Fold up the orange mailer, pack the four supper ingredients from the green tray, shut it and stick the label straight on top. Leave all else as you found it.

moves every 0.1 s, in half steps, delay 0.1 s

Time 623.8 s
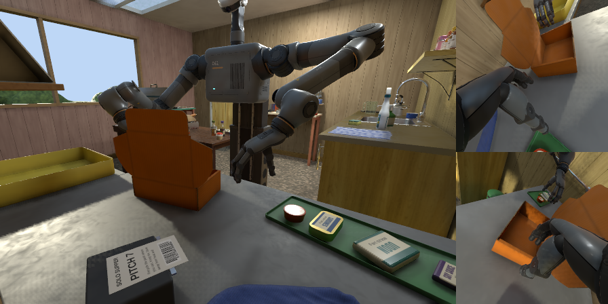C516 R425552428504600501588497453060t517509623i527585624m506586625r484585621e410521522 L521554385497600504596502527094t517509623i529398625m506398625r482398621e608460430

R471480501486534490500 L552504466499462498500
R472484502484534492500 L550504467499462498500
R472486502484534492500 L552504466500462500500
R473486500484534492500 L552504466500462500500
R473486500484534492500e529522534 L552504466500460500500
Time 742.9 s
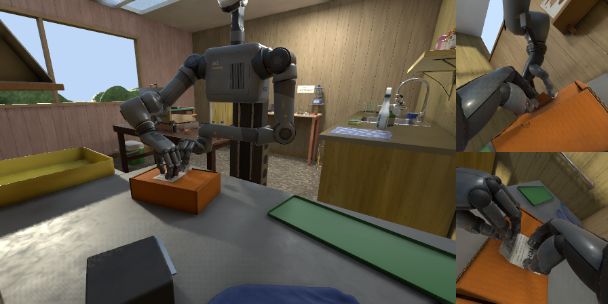C516 R450561409502600501588499452033t516523623i526572625m506572625r485572621e414517505 L456561424481553417512585552000t517460623i524449625m506447625r487447621e559541470

Rt502499500
R501508504 Lt501493498i500505498
R501516504t502499501 L499498498t500498499i500502499m500501499r500501500
R500522503 Lt500501500i500499500m500499500r500499500
L499496496t500501500i500498500m500498500r500499500
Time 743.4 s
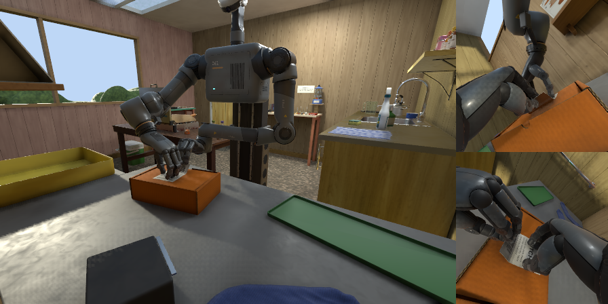C516 R450562409502600501588499452034t517522623i526572625m506572624r485572621e414517505 L456561423481553417512585551000t517462623i524449625m506447625r487446621e559541470

R499522506 L499494496t500500499i500497500m500497500r500498500
Lt499500499i500496500m500497500r500497500
Rm500500501 L500498500t499504499i501493500m500493500r499494500
R498522504500500497500 L502498503t499508500i501489500m500491500r499492500
Rt502499501 L503500508t499509500m500493500
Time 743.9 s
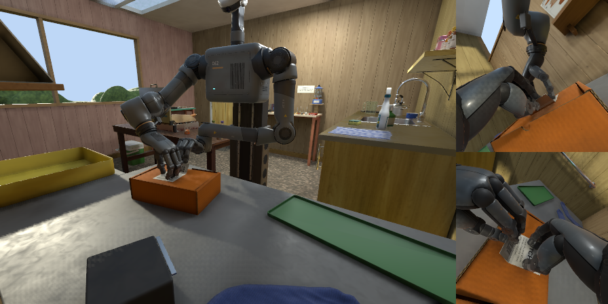C516 R450562409501600501588499452034t517522624i526572625m506572624r485572621e414517505 L456560423481553417512585551010t517468623i524443625m506441625r486441621e559541470

L504500509r500496500
L505500514t499503499
L507498517t499500499
Rt500499500m500502501 L508498521t498499499
L508496526
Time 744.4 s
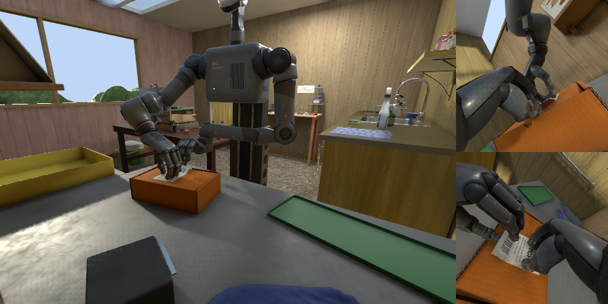C516 R450562409502600501588499453034t519521624i526572625m506571624r485572621e414517505 L458561425481552417511585551024t519476624i525436625m506436625r486436621e560541471

Rt499500500 L508496529t496498499
Rt498500500 L506496530
L506500515t499498500
Rm500503501 Lt501496501
hold
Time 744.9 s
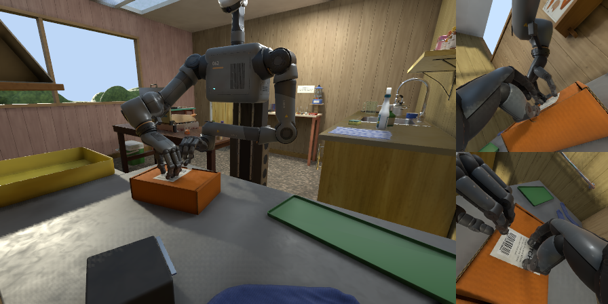C516 R451562409502600500588499452034t517522623i526572625m506571624r485572621e414517505 L459560430481553417512585551021t515474623i525436625m506436625r486436621e561541473

L498500497
Rt499499501
hold
hold
Rm500503501 L497502495
L497504492
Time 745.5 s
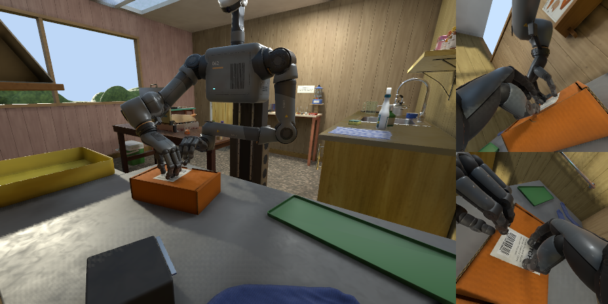C516 R450562409502600501588499452033t517522624i526572625m506572624r485572621e414517505 L459560430481553417512585551018t516470624i525436625m506436625r486436621e561541473

hold
hold
hold
R500520503500500503500t499498500 L510486507e513498498
R501516504496500505500 L528470515e530496501
R500514507 L557466501496498501500e555490495
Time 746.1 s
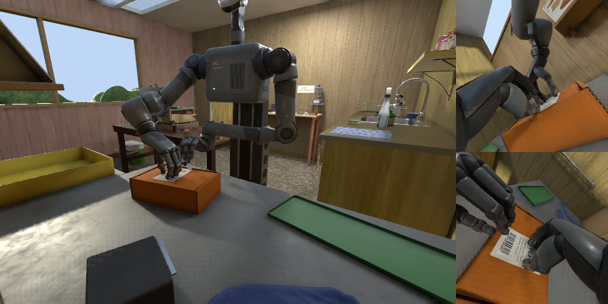C516 R451562409500600500588500452033t517522624i526572625m506572624r485572621e414517505 L460559430481553417512585551018t516470624i525436625m506436625r486436621e562541473

R501514512i500501500m500504501 L583472483491496501500e577482487
R504516517503500500500m500503501 L599478470487496502500e588472482
R508516521 L603482462485496503500e591464480
R508516526t502498500 L602484460485496503500e587460478
R508516526 L597484464487496502500e579456481
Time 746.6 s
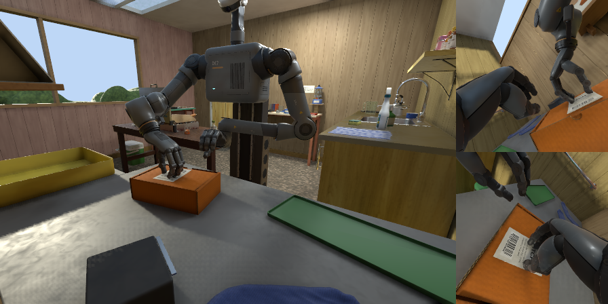C516 R452562412499600498588500452035t515521623i526572624m506573624r485572621e413519509 L485551425482544412509590543018t516470624i525436625m506436625r486436621e587533468

R507514524t503499501 L577488470488496501500e561460486
R507514524m500501502 L555492478491496501500e540470491
R507514524t502503500i500499500m500500501 L528496488
R507516527t502509499i500496500m500498500
R506516525t502510498i500495499m500497499
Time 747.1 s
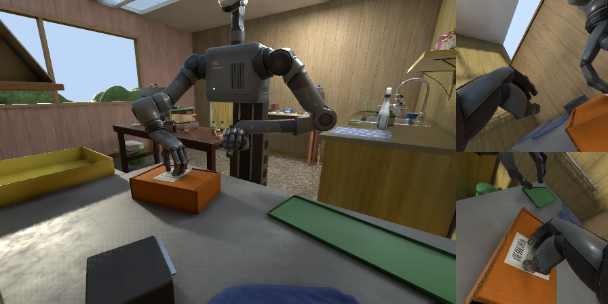C516 R454562416499600498588500452035t516520624i526572624m506572625r485572621e413520512 L500548419483538409507593537018t516470624i525435625m506436625r486436621e597526466

R507514524t502506499i500498500m500498500
R507514524t501501500
R509514523t501497501i500502501m500501501
Ri500503501
Rt501496501
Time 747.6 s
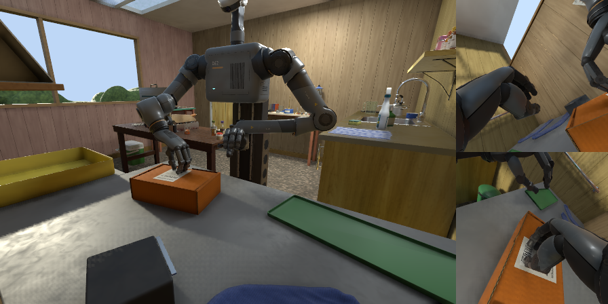C516 R456562422499600498588500452025t516527623i525567624m506569624r485572621e412521517 L500548419484538409507593537018t516470624i525436625m506436625r486436621e597526466

Rm500502500
Ri500503500
Rt501496501
hold
R499512506i500503501m500501501 L501500502
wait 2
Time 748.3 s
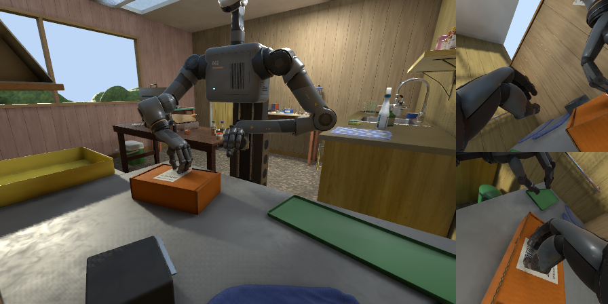C516 R456562422498600499588501452028t516526623i526569624m506571624r485572621e412521517 L500548419484538409507593537018t516470624i525436625m506436625r486436621e597526466

hold
R496514498
R492514489
R487512478t500497500
R481512467
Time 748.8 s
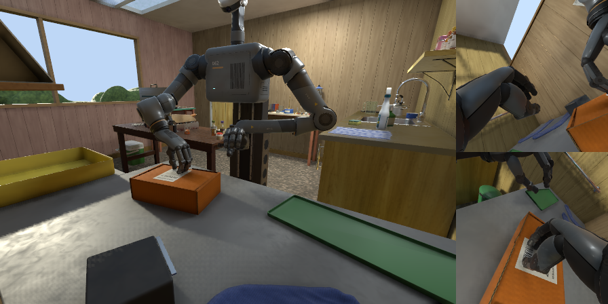C516 R456562421499600499588501452029t519525623i526570624m506570624r485572621e412521516 L500547420484537409507593537018t516470624i525435625m506436625r486436621e597526466

R478512462
R477512460
R477512460
R478512459
R477512457
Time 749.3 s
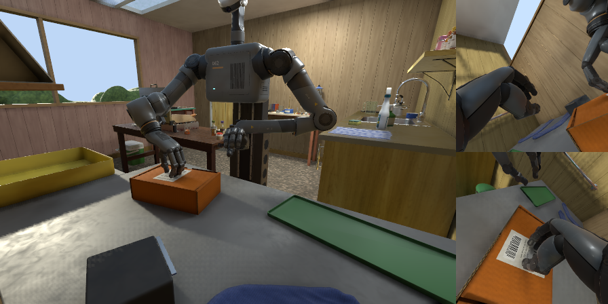C516 R452562411499600499588500453031t518523623i526570624m506570624r485572621e413518508 L500547420484537409507593537018t516470624i525435625m506436625r486436621e597526466

R477512460
R479512463
R480512468
R482512474
R486512480
